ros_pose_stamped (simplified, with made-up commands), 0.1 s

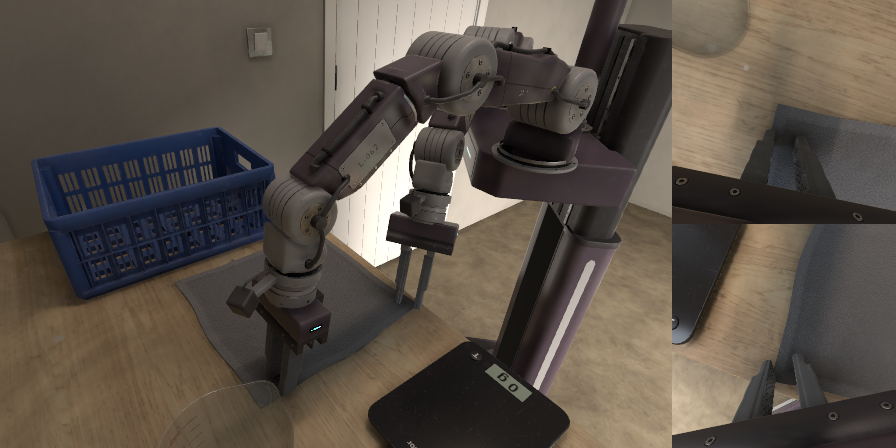R 262 384 900, 8 36 -93, 97 -23 0, 24. L 439 578 898, 10 11 -99, 75 -67 0, 24. Camera 316 932 1378, 12 -84 -52, -99 -16 2
right_pose: {position: {x: 0.2620, y: 0.3839, z: 0.8996}, orientation: {x: -0.770, y: -0.610, z: -0.145, w: 0.117}}
right_gripper: {position: 0.0239}
left_pose: {position: {x: 0.4392, y: 0.5777, z: 0.8975}, orientation: {x: -0.910, y: -0.407, z: -0.069, w: 0.030}}
left_gripper: {position: 0.0240}

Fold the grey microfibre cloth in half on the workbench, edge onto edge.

right_pose: {position: {x: 0.2615, y: 0.3857, z: 0.8967}, orientation: {x: -0.770, y: -0.610, z: -0.146, w: 0.117}}
left_pose: {position: {x: 0.4397, y: 0.5774, z: 0.8956}, orientation: {x: -0.910, y: -0.407, z: -0.069, w: 0.030}}
